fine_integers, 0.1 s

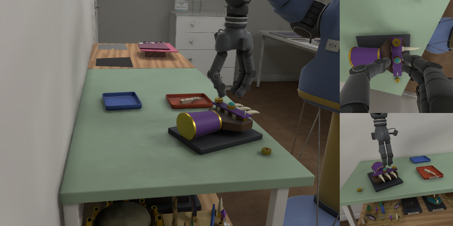R 721 24 954, -1 0 -100, -99 10 1, 28, tips 0 -26 177, 15 24 178, -15 24 178. Camera 1366 749 1225, -49 -80 -34, -86 51 3
72078,2432,95406,21015,-23258,-48,2772,0,-2597,17675,1517,2417,17779,-1517,2433,17828

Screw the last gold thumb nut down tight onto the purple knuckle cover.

72069,7547,95410,24584,-19511,-36,2825,0,-2630,17670,1517,2430,17773,-1517,2441,17822
